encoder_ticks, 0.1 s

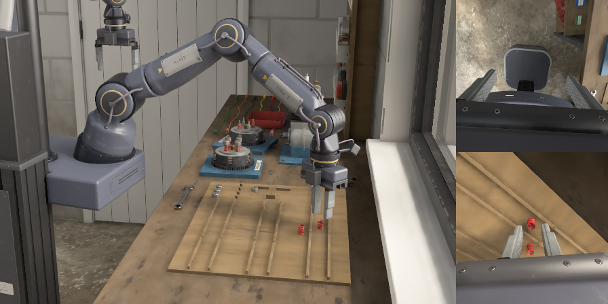R joints 80 42 -27 63 24 59 -73, 19 -756 55, 0 0 -100, -57 -82 0, 29. L joints -46 28 -6 93 -13 74 46, 377 -20 291, 0 0 -100, 0 -100 0, 110. Torso joints 531. Base. Camera -1390 -1011 668, 90 32 -31, 33 -94 0
2962,2529,1738,2768,2325,2718,1220,29,1521,2363,1983,3100,1902,2887,2572,110,531,0,0,2048

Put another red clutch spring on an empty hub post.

2963,2535,1740,2771,2327,2710,1218,29,1521,2363,1983,3100,1902,2887,2572,110,531,0,0,2048
